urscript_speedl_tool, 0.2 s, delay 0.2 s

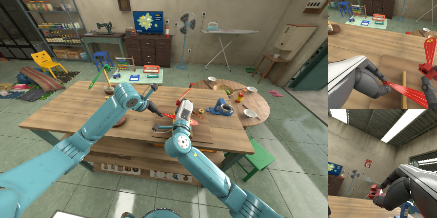R 81 350 391, -1 52 85, 50 -74 45, 9, tips 15 29 124, 16 60 126, 7 45 62. L -21 397 376, 67 75 -4, 38 -39 -84, 2, tips 15 -34 124, 16 -57 125, 6 -45 63. Base. Head 9 44. Camera 488, 0 70 72, 100 0 0

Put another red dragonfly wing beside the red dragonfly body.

speedl(in_tool([0.046, -0.015, 0.009, 0.40, 0.44, -0.10]), a=5) # right
rq_move(255) # right
set_thumb([0.000, 0.000, 0.000]) # right
set_index([0.000, 0.000, 0.000]) # right
set_middle([0.000, 0.000, 0.000]) # right
speedl(in_tool([0.015, 0.011, -0.065, 0.00, -0.17, 0.70]), a=5) # left
rq_move(254) # left
set_thumb([0.000, 0.000, 0.000]) # left
set_index([0.000, 0.000, 0.000]) # left
set_middle([0.000, 0.000, 0.000]) # left
set_base([0.000, 0.000, 0.00])
set_head([0.00, 0.00])
